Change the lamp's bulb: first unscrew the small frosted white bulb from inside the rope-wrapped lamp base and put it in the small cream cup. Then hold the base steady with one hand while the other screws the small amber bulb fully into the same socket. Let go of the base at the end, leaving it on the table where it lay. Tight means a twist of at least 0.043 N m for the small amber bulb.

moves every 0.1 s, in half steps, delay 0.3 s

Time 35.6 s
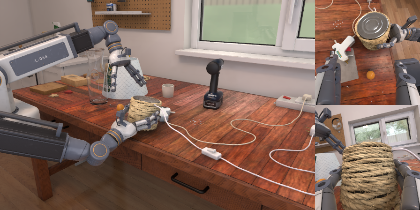C519 R486588477556470578583510445110t500438647i512564647m488565647e429597425 L469570509534587463426500432126t500575646i512424647m488425648e430524516

R515484507489502524500 Lt500492500i500510500m500505498
R521480507487506534500 Lt500494499i500511500m500508499
R525480509485510539500 Lt500494499i500511500m500510499
R525480507485512539500 Lt500494499i500511500m500511500
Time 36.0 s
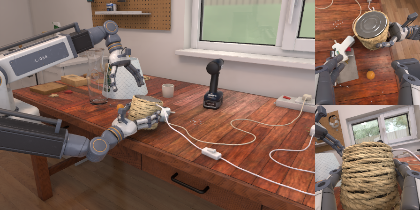C519 R488586478558479578581516444110t500438647i512564647m488565647e428591425 L469570509534587463426500432108t500564647i512438647m488438647e430524516

R524482504487512538500 Lt500493499i500511500m500512500
R523486502489514534500 Lt500493500i500512500m500512500
R523490502491514531500 Lt500492500i500512500m500512500
R522492501493514530500 Lt500492500i500512500m500512500
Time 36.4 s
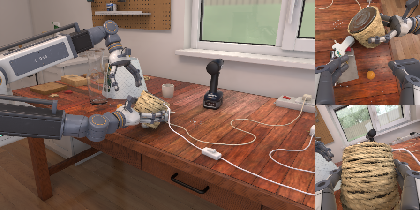C519 R493584480566502575572530437110t500438647i512564647m488565647e428579427 L469570509534587463426500432090t500556646i512451647m488449647e430524516

R519492497494516528500 Lt500491500i500510500m500512500
R518492495496518524500 Lt500491500i500505500m500505500
R517494492496518523500 Lt500491500i500504500m500505500
R515496491496520523500 Lt500489500
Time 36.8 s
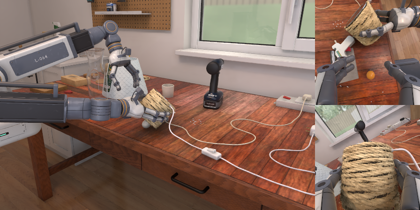C519 R498583480570522568557540428110t500438647i512564647m488565647e431567431 L469570509534587463426500432066t500547646i512465647m488463647e430524516

R514498489497522521500 Lt500497499i500504499m500504499
R514498489499524522500 Lt500491498i500509498m500509498
R513496486499524522500 Lt500498500i500501500m500501500
R513498482501526522500 Lt500492499i500504499m500504499
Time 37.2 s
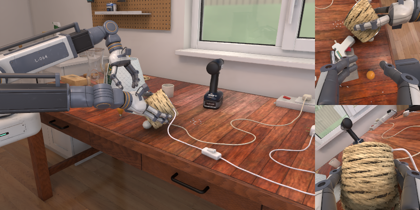C519 R502583478574536557539546421110t500438647i512564647m488565647e432560435 L469570509534587463426500432049t500535646i512470647m488469647e430524516

R512500479502530521500 Lt500500501i500496501m500496501
R511500474504534521500
R509500471505538524500 Li500496501
R507500466506540525500
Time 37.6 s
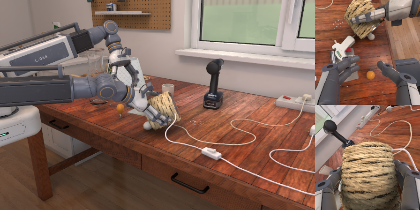C519 R505584474576549542514551415110t500438647i512564647m488565647e434553441 L469570509534587463426500432038t500529645i512474646m488474646e430524516

R503502464509542524500
R499504462512542523500
R495506463512542523500
R492506464513538521500
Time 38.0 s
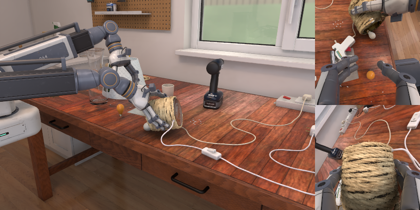C519 R507585469576560525485554417110t500438647i512564647m488565647e436549444 L469570509534587463426500432043t500531645i512471647m488471647e430524516

R490508469514534517500
R490510474511528514500
R492508483507518510500
R495502491505510504500
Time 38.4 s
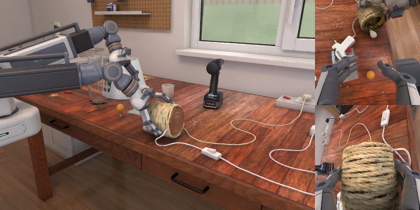C519 R506588460570571509452556433110t500438647i512564647m488565647e439545446 L469570509534587463426500432043t500531646i512471647m488470647e430524516

hold
R497498497
hold
hold
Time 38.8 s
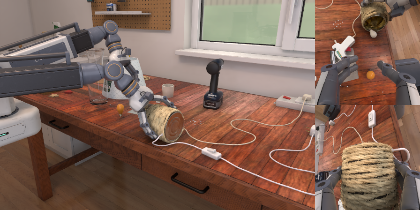C519 R505590458568573506444557440110t500438647i512564647m488565647e440545446 L469570509534587463426500432043t500531646i512471647m488470647e430524516

hold
L502502490500496500500
L507508479499492502500
L515518463497486503500
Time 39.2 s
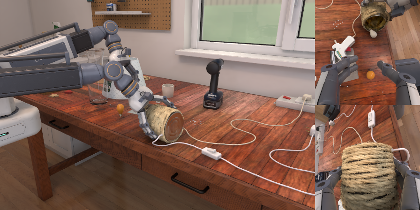C519 R505590458568573506444557440110t500437647i512564647m488565647e439545446 L469570509534587463426500432043t500531646i512471647m488470647e430524516

L523528449494480504500
L527534440494478504500
L528534438494476504500
L526534437494474504500
